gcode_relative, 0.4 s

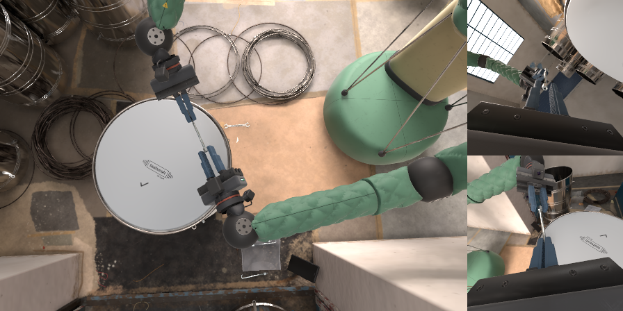R 734 -461 747, 33 78 -53, 92 -39 0, 2. L 775 -361 753, -38 -91 -17, 86 -28 -43, 18. Camera 827 -228 1534, -12 -10 -99, -68 74 1

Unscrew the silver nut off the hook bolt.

T1 G91 G1 X0.0 Y0.0 Z0.0 A0.0 B0.0 C0.0 S0.0
T2 G91 G1 X-0.1 Y-0.3 Z-0.1 A-18.8 B-44.1 C-0.8 S18.3
